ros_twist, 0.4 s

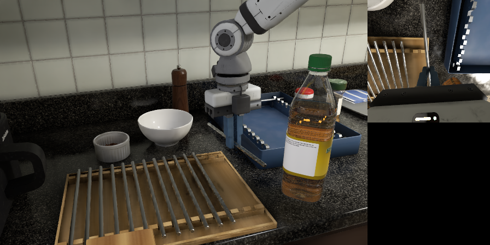R 479 425 984, -6 -2 -100, 7 -100 2, 7. Base. Camera -90 693 1294, 89 -24 -39, -28 -96 -3

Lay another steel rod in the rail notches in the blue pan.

twist: {linear: {x: 0.254, y: -0.161, z: 0.016}, angular: {x: 0.00, y: 0.08, z: 0.95}}
gripper: {position: 0.000}
cmd_vel: {linear: {x: 0.000, y: 0.000}, angular: {z: 0.000}}
